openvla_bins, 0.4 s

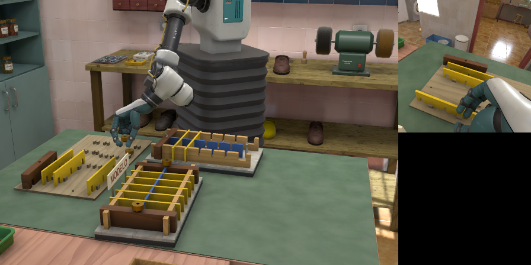R -221 29 1464, -11 99 -10, -97 -9 24, 13, tips 15 33 125, 23 61 125, 6 61 126, -10 40 66, -21 39 60. Base. Camera 640, 0 -94 -34

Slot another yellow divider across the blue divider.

102 142 126 128 128 128 34 128 128 128 128 128 128 128 128 128 128 128 128 128 128 128 128 128 128
